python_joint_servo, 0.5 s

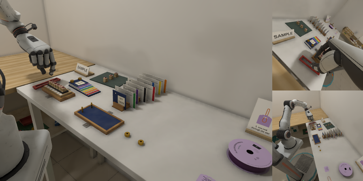R joints -12 46 69 -66 117 101, 654 4 75, -3 -5 -100, -55 -83 6, 11, tips 29 42 177, 30 91 178, 8 57 91, -14 53 84, -30 53 77. Torso joints 523. Base. Camera -332 -272 444, 88 -17 -44, -17 -98 4
arm.servo_j([-0.208, 0.809, 1.204, -1.155, 2.040, 1.769])
arm.gripper.move(0.011)
arm.move_thumb(0.029, 0.042, 0.177)
arm.move_index(0.030, 0.091, 0.178)
arm.move_middle(0.008, 0.057, 0.091)
arm.move_ring(-0.014, 0.053, 0.084)
arm.move_little(-0.030, 0.053, 0.077)
torso.move(0.523)
base.move(0.000, 0.000, 0.000)

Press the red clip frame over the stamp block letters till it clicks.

arm.servo_j([-0.191, 0.904, 1.074, -1.149, 2.155, 1.808])
arm.move_index(0.030, 0.092, 0.178)
arm.move_ring(-0.014, 0.053, 0.083)
arm.move_little(-0.029, 0.053, 0.077)
